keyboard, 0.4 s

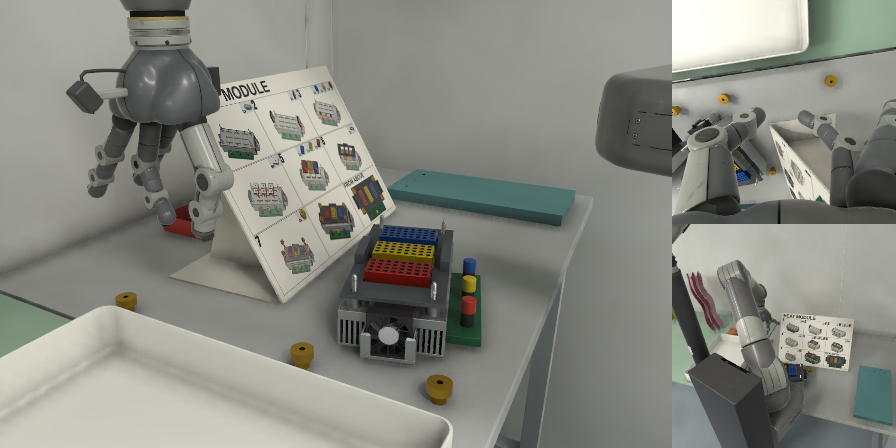R -172 209 593, 1 100 0, -76 1 64, 44, tips 0 -38 176, 30 125 157, 0 30 178, -30 125 157. Base. Camera 361, 0 35 94, 100 0 0

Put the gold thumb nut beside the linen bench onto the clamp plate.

> a74 f31 w37 e17 x24 thumb 0 10 -4 index 0 -5 4 middle 0 -17 -6 ring 0 -3 2
